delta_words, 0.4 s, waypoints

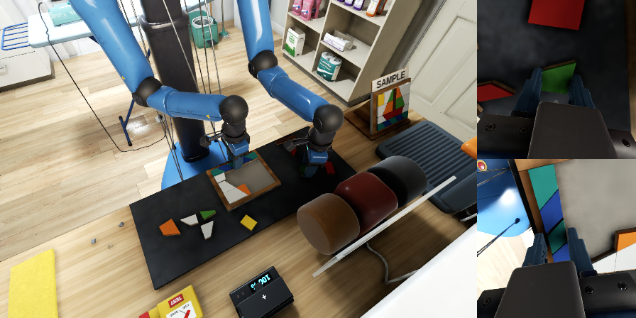R -12 625 462, 0 100 0, 48 0 -88, 31. L 231 638 443, 0 100 0, -4 0 -100, 39. Base. Camera 1449, 0 80 60, 100 0 0

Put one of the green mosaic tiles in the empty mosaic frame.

R up 12 near 2 open 8 L left 1 up 15 tipaway 0 close 6 B500500500
